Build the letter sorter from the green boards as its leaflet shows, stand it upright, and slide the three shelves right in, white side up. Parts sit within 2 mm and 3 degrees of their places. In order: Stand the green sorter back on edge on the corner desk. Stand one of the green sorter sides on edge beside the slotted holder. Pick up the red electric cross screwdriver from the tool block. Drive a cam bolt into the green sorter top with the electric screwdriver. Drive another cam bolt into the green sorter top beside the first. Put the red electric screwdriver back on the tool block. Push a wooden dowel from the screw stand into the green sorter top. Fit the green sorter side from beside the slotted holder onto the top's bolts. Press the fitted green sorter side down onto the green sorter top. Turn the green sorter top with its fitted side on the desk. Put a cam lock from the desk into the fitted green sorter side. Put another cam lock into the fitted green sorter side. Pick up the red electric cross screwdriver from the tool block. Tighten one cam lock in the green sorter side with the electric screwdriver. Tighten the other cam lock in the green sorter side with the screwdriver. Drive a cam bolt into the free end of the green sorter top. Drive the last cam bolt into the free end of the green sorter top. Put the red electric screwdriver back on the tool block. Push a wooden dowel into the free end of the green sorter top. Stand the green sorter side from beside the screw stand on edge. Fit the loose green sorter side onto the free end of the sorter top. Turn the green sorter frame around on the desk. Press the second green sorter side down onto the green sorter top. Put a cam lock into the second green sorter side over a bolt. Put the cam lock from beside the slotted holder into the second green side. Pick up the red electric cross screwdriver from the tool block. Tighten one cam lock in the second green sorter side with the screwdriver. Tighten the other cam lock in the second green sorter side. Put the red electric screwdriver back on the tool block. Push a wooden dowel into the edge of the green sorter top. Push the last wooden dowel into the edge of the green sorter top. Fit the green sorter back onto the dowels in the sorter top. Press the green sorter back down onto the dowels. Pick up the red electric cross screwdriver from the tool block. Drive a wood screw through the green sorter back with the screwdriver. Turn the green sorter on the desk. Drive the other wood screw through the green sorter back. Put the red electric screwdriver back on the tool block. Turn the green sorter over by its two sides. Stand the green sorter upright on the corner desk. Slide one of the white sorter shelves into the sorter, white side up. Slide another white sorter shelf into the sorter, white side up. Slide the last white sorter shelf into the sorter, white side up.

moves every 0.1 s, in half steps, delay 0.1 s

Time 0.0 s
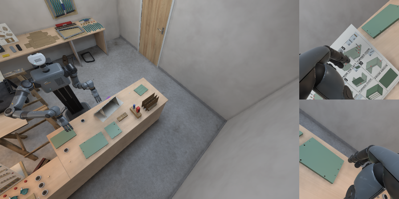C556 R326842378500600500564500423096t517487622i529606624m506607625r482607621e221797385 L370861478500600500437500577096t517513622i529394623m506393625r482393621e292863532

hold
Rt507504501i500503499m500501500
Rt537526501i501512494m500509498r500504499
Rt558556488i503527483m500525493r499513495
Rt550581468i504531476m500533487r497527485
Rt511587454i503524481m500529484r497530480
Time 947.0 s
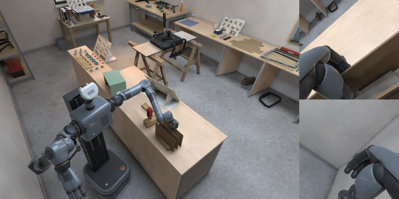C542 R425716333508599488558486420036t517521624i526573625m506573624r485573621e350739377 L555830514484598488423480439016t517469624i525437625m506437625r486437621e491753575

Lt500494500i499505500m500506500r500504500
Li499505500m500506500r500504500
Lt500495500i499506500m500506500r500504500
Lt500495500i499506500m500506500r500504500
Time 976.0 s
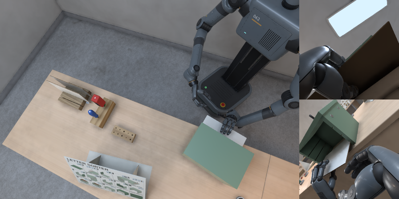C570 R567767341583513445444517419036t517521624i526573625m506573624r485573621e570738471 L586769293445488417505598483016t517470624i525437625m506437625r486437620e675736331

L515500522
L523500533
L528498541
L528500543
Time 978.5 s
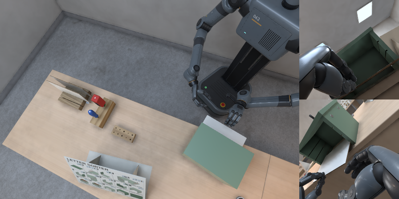C570 R567767341583513445444517419036t517521624i526573625m506573624r485573621e570738471 L594766307449542425523591535000t517459623i524448625m506450624r487448621e702729334

L497508496m500501500
L492514489
L487510479
L482504471
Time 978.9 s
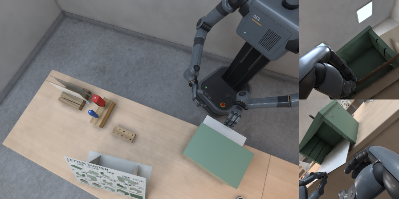C570 R567767342583513445444517419036t517521624i526573625m506573624r485573621e570738471 L593768304449542425523591535000t517460623i524448625m506450624r487448621e700730333

L477502464501498498500t501494498i499507498m500501499r500504500
L472502457t501494499
L470502456t501494499
L471502454
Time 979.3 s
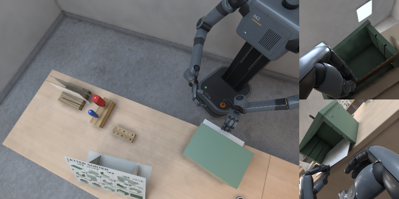C570 R567767342583513445444517419036t517521624i526573625m506573624r485573621e570738471 L588768297450542424523591535000t517458623i524450625m506449624r487452621e697730332

R500500500 L471502454
L472502457
L472502459
L477502464
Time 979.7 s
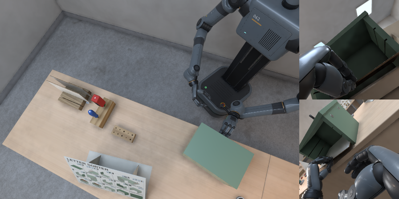C570 R567767342583513445444517419036t517521624i526573625m506573624r485573621e570738471 L582768288450542424523591535000t516458623i524449625m506449624r487452621e691731329

L483502472
L487502481
L491502483
L492502486
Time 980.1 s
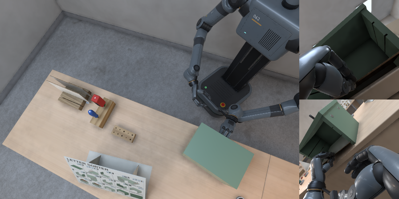C570 R567767342583513445444517419036t517521624i526573625m506573624r485573621e570738471 L578768282450542424523591535000t516458623i524449625m506449624r487452621e687731326

hold
hold
L507496508m500502500
L516492520t501499499i500502499m500498500r500496501
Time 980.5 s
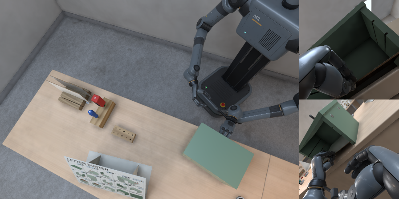C570 R567767342583513445444517419036t517521624i526573625m506573624r485573621e570738471 L578768282450542424523591535000t516459623i524449625m506449624r487452621e687731326

L529488542t501507500i501492500m500491500r499491500
L538482556t501512500i501485501m500486501r499487500
L531452547507496499500t501512501i501487500m500488501
L517420528514492499500r499491500
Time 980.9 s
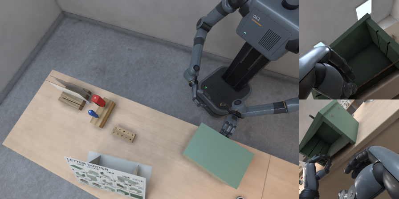C570 R567767342583513445444517419036t517521624i526573625m506573624r485573621e570738471 L584764291451543425524590536011t517467623i525439625m506439625r486442621e693730329

L507398513517490498500
L501388503517488498500e517492503
L498384499520488497500e502498501
L498384499520488497500e488508500
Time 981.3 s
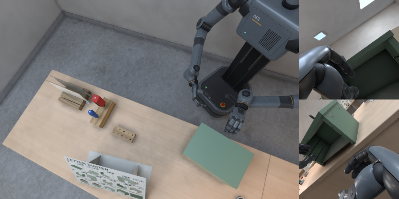C570 R567767342583513445444517419036t517521624i526573625m506573624r485573621e570737471 L585738293458556429521582552021t517472624i525435625m506435625r486435621e700728330

L497382496520488497500e469516498
L497384489522486498500e448520491
L492392470523484499500e423518482
L483402449524484498500e401510472
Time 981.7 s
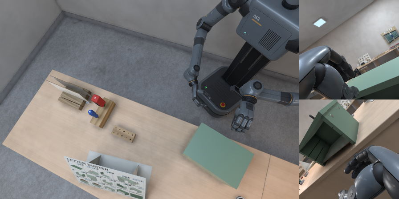C570 R567767342583513445444517419036t517521624i526573625m506573624r485573621e570738471 L585717292464567435517573566021t517472624i525435625m506435625r486435621e694730330

L476426424525486496500e398498465
L472454404525486496500e406486463
L469476393524486498500e419478464
L467490387522486498500e430472465
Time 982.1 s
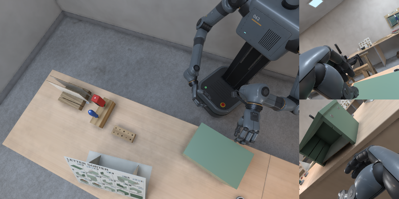C570 R567767342583513445444517419036t517521624i526573625m506573624r485573621e570737471 L579703271473581448510556582021t517472624i525435625m506435625r486435621e669729320

L468496386520486497500e438466467
L472498388520486497500e438460467
L482500402524484498500
L494500421531480497500
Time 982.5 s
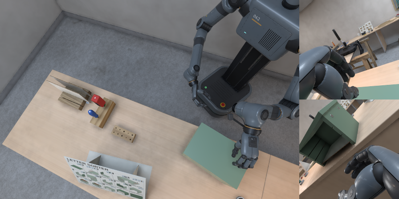C570 R567767342583513445444517419036t517521624i526573625m506573624r485573621e570737471 L573702248480590461502541591021t517472624i525435625m506435625r486435621e654721313

L503498446539476497500
L507498467547472494500
L507500479551470494500
L508500482550470493500
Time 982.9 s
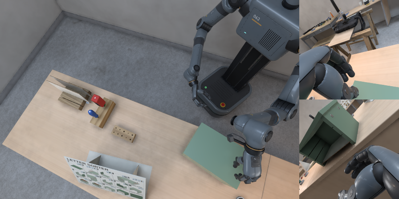C570 R567767342583513445444517419036t517521624i526573625m506573624r485573621e570737471 L574702241488598486487512598021t517472624i525435625m506435625r486435621e643712310

L511500481548472493500
L512500484542476494500
L510498490531482497500
L507498495520488497500
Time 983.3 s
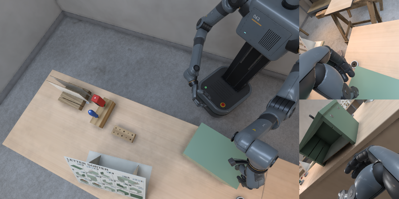C570 R567767342583513445444517419036t517521624i526573625m506573624r485573621e570737471 L577702239491597521467477591021t517472624i525435625m506435625r486435621e629694308

L504498497510494499500
L501500498503498499500
hold
hold
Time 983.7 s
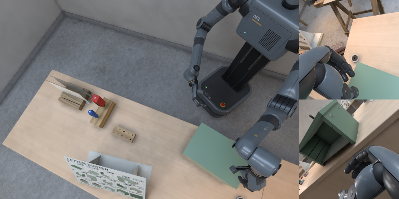C570 R567767342583513445444517419036t517521624i526573625m506573624r485573621e570737471 L577702238491596526464473589021t517472624i525435625m506435625r486435621e627691307

hold
B500500494
B500500484
B500500470
R498500503 L496498503 B500500458
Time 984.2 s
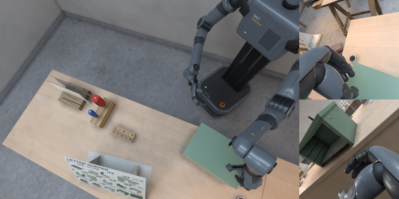C570 R565767344581513443442517421036t517521624i526573625m506573624r485573621e571737472 L572702240492596526466473590021t517472624i525435625m506435625r486435621e625691308

L495498504 B500500448
L495498504 B500500441
R499498502 B500500434
B500500429
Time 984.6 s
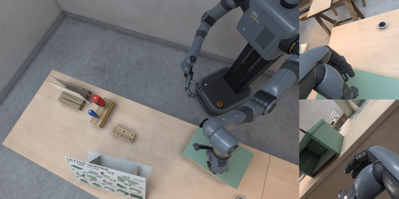C570 R552767362569513429428517433036t517521624i526573625m506573624r485573621e583737487 L538702259497596527484473595021t517472624i525435625m506435625r486435621e602691315

R499500502 L499500502 B500500425
B500500423
B500500423
B500500425
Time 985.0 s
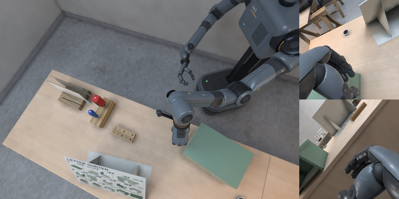C570 R541767383553513416416517449036t517521624i526573625m506573624r485573621e595737498 L507702285502596527504473596021t517472624i525435625m506435625r486435621e584691325

B500500429
B500500434
B500500442
B500500451
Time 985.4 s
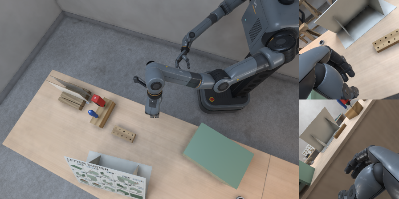C570 R535767407534513407407517468036t517521624i526573625m506573624r485573621e612737508 L481702318508596526524473593021t517472624i525435625m506435625r486435621e565691342

L502500497 B500500461
B500500472
R500500496 L502500497 B500500484
L503500495 B501500495
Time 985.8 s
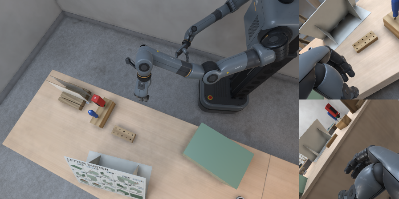C570 R534767420523513404404517479036t517521624i526573625m506573624r485573621e624737513 L471702338511596524534473590021t517472624i525435625m506435625r486435621e554691354

B505500500
B512500500
B520500499
B528500499
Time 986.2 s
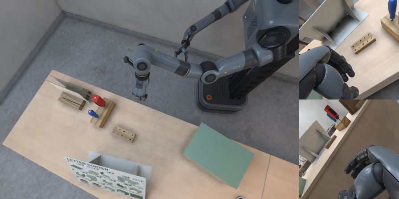C570 R529766420523513404404517479036t517521624i526573625m506573624r485573621e619737513 L467702338510596525535473590021t517472624i525435625m506435625r486435621e550691355

B535500498
B542500497
R498500499 B548500496
L497500501 B554500496
